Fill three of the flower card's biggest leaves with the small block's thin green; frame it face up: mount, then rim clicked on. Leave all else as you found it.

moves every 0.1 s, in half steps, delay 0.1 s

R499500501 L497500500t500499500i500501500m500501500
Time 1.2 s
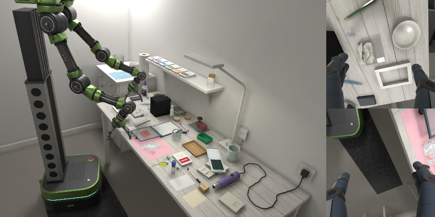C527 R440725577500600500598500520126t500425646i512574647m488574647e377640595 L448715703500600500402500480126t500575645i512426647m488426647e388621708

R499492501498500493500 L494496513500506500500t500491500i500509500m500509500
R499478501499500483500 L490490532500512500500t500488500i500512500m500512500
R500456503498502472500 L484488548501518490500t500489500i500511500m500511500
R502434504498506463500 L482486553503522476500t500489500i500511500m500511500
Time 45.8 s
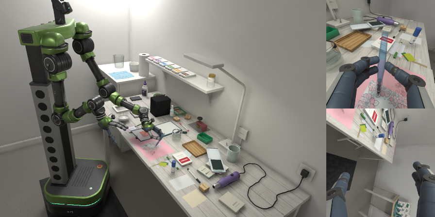C527 R448694537579550464546413480126t500425646i512574647m488574647e345696585 L508732590576543450445500416009t500515645i512489645m488489645e402682669

L503500497
L504500498
L506502500
L503502503t500479491m500516493
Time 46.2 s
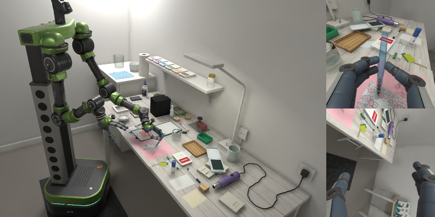C527 R448694537579550464546413480126t500425646i512574647m488574647e345696585 L509732589576543450445500416009t500515645i512489645m488489645e403681669

L500500506
hold
L499500504
hold
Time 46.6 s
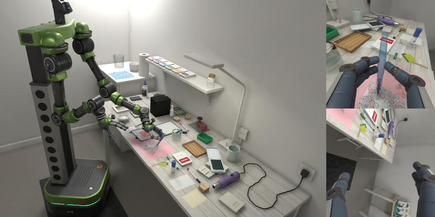C527 R448694537579550464546413480126t500425646i512574647m488574647e345696585 L509732590576543450445500417009t500515645i512489645m488489646e403681669

hold
hold
L497500503
L495500506
L493500507
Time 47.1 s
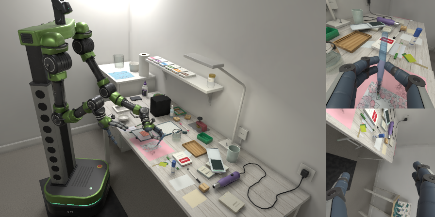C527 R448694537579550464546413480126t500425646i512574647m488574647e345696585 L509732590576543450445500417009t500515645i512489645m488489646e403681669

L492500506
L492500503
L493500499
L494500495
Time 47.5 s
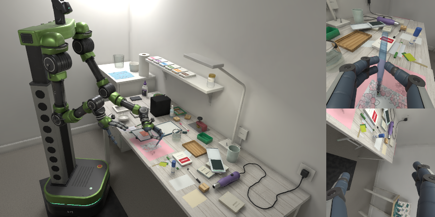C527 R448694537579550464546413480126t500425646i512574647m488574647e345696585 L508731591576543450445500416009t500515645i512489645m488489646e402682669

L495500493
L495500493
L498500493
L501500496
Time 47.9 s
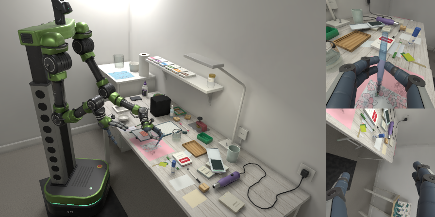C527 R448694537579550464546413480126t500425646i512574647m488574647e345696585 L508731590576543450445501416009t500515645i512489645m488489646e401682669

L504500498
L506500500
L507502498
L506502500
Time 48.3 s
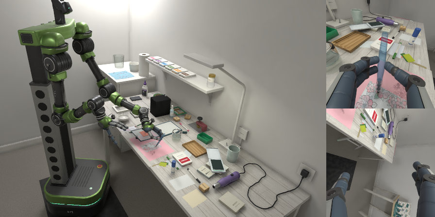C527 R448694537579550464546413480126t500425646i512574647m488574647e345696585 L509731589576543450445500417009t500515645i512489645m488489646e402681668

L504502501
L502500504
L502500507
L499500510
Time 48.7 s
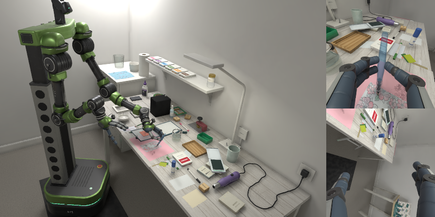C527 R448694537579550464546413480126t500425646i512574647m488574647e345696585 L510731589576543450445500417009t500515645i512489645m488489646e404680668

L496500510
L493500510
L492500509
L492502509
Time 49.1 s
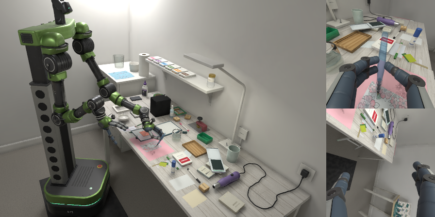C527 R448694537579550464546413480126t500425646i512574647m488574647e345696585 L509731590576543450445501417009t500515645i512489645m488489646e403681669

L492502506
L493500502
L494500495
L494500492
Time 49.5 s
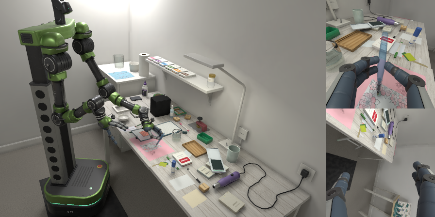C527 R448694537579550464546413480126t500425646i512574647m488574647e345696585 L508731591576543450445500416009t500515645i512489645m488489646e401682670

L494500492
L497500492
L498502493
L501500496
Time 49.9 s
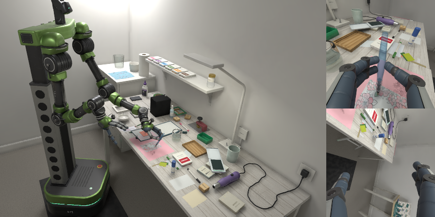C527 R448694537579550464546413480126t500425646i512574647m488574647e345696585 L507731589576543450445501416009t500515645i512489645m488489646e401682669

L504498498
L510486498
L514470494
L519452493
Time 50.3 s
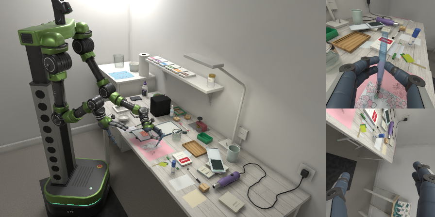C527 R448694537579550464546413480126t500425646i512574647m488574647e345696585 L508731589576543450445500416009t500515645i512489645m488489646e402681668

L522442493
L517456496
hold
hold
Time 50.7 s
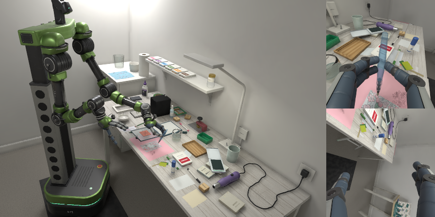C527 R448694537579550464546413480126t500425646i512574647m488574647e345696585 L512722587576543450445501417009t500515645i512489645m488489646e404680668

hold
hold
L484482497499498499500
L471462493497496500500
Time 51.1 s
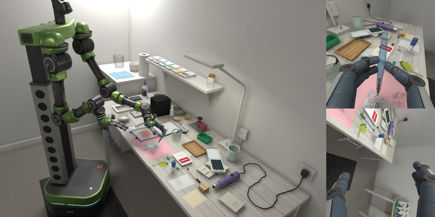C527 R448694537579550464546413480126t500425646i512574647m488574647e345696585 L512721587576543450445500416009t500515645i512489645m488489646e404680668

L451436491496494499500
L436420499496490499500
L429416525493488499500
L431422553493486499500
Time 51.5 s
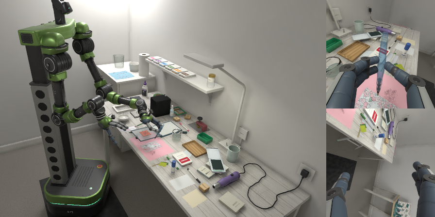C527 R448694537579550464546413480126t500425646i512574647m488574647e345696585 L506712586577542452448499415009t500515645i512489645m488489646e396685670

L444444587491488498500
L456464609491488498500
L470484623493488496500t500479490i500515493
L476494629494490497500
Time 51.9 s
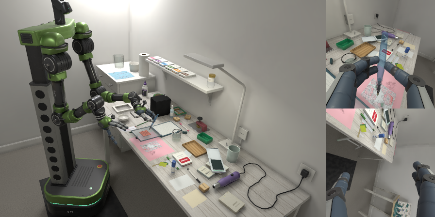C527 R448694537579550464546413480126t500425646i512574647m488574647e345696585 L494700601582539457455495411009t500515645i512489645m488489646e382692678

L480500630494490497500
L480502627494490497500
L480502627494490497500
L480502627494490497500
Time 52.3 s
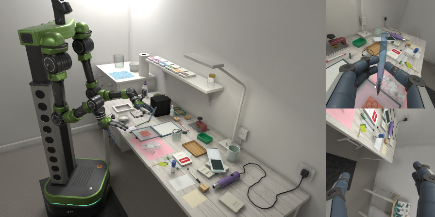C527 R448693537579550464546413480126t500425646i512574647m488574647e345696585 L491700624584536461461492408009t500515645i512489645m488489646e370695687

L480502630494490497500
L481502628494490497500
L481502628494490497500
L480502627494490497500
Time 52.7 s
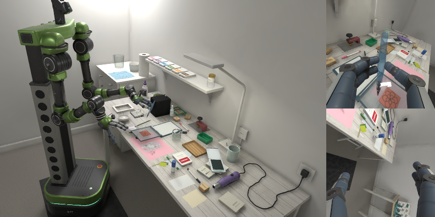C527 R448693537579550464546413480126t500425646i512574647m488574647e345696585 L488700644587534464465490407009t500515645i512489645m488489646e361696691

L480502627494490497500
L480502627494490497500
L481500628494490497500
L481502628494488497500
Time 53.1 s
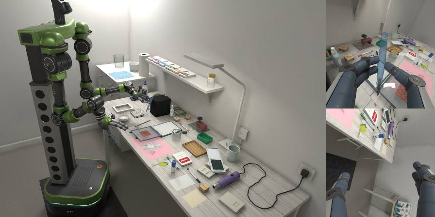C527 R448693537579550464546413480126t500425646i512574647m488574647e345696585 L484700670589531468471486405009t500515645i512489645m488489646e355696691

L481502628494488497500
L480502627494490497500
L481502628494490497500
L481502628496490499500
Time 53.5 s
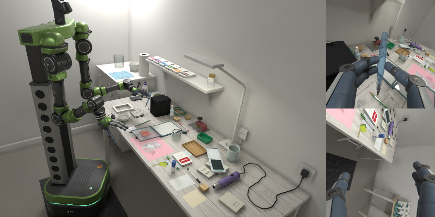C527 R448693537579550464546413480126t500425646i512574647m488574647e345696585 L481700692592528472476483404009t500515645i512489645m488489646e355696690

L481504628496490499500
L484504628496490499500
L490514628494488497500
L500524626494488497500
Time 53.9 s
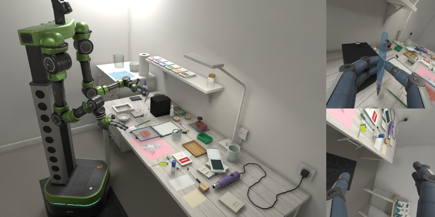C527 R448693537579550464546413480126t500425646i512574647m488574647e345696585 L478700715593527476481480404009t500515645i512489645m488489646e359696693

L515540618493488496500
L527552610493490496500
L541566596493490496500
L547572580494490497500
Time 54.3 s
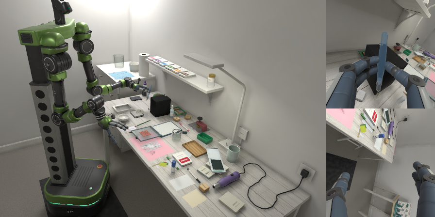C527 R448693537579550464546413480126t500425646i512574647m488574647e345696585 L480706734595524481486476404009t500515645i512489645m488489646e367695701

L543564557494492497500
L533550538
L519530520499496499500
hold
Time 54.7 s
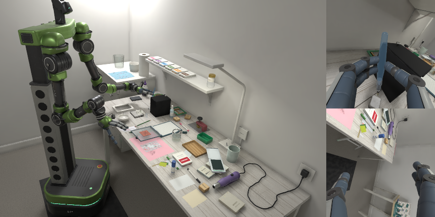C527 R448693537579550464546413480126t500425646i512574647m488574647e345696585 L488718746597521484490473404009t500515645i512489645m488489646e377692711

hold
hold
hold
hold
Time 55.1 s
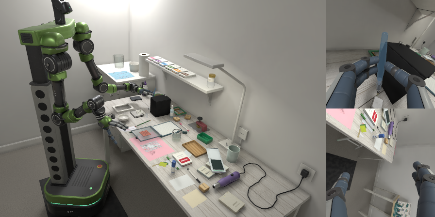C527 R448693537579550464546413480126t500425646i512574647m488574647e345696585 L489719747597521485491473404009t500515645i512489645m488489646e378691712

hold
L497500497
hold
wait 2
L495518493
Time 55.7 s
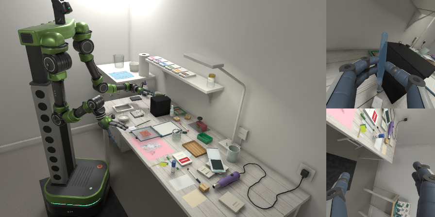C527 R448693537579550464546413480126t500425646i512574647m488574647e345696585 L489719747597521485491473404009t500515645i512489645m488489646e378691712

L492536490
L492546490
L493542493
L491528498
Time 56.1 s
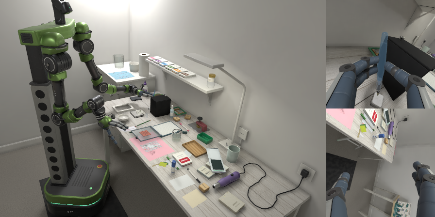C527 R448693537579550464546413480126t500425646i512574647m488574647e345696585 L488724746597521485491473404009t500515645i512489645m488489646e378691712

L490514499
L489504498
L490500493
L495500490
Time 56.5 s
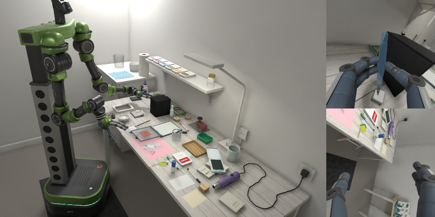C527 R448693537579550464546413480126t500425646i512574647m488574647e345696585 L487727745597521485491473404009t500515645i512489645m488489646e378691712

L501500490
L504500493
L507500495
L507500501
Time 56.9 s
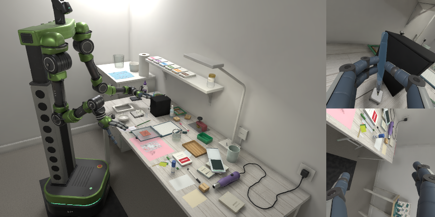C527 R448693537579550464546413480126t500425646i512574647m488574647e345696585 L486727744597521485491473404009t500515645i512489645m488489646e377692711

L507500504
L503500508
L498498509
L490480502
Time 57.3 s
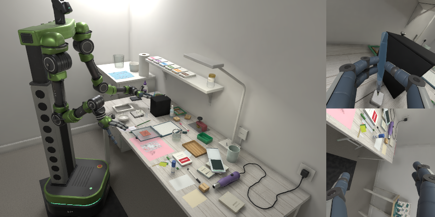C527 R448693537579550464546413480126t500425646i512574647m488574647e345696585 L488727745597521485491473404009t500515645i512489645m488489646e378691712

L481460488501502501500
L458442465503504503500
L437432444504506504500
L432436417507508504500
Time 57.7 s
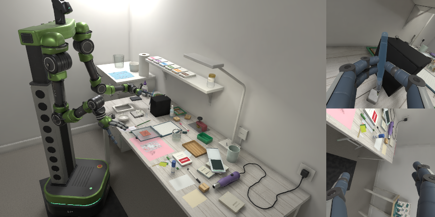C527 R448693537579550464546413480126t500425646i512574647m488574647e345696585 L485721743596522484490474404009t500515645i512489645m488489646e374693709

L441446398509510502500
L464464382509512502500
L483482372507512501500
L498494367506512503500
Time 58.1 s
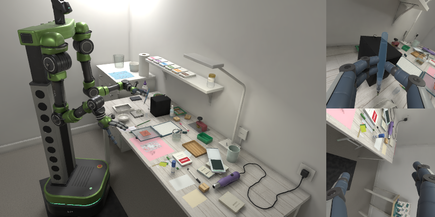C527 R448693537579550464546413480126t500425646i512574647m488574647e345696585 L474711724594526480485479403009t500515645i512489645m488489646e362696696

L504498372504510501500
L504500412503508500500
L499500456
hold
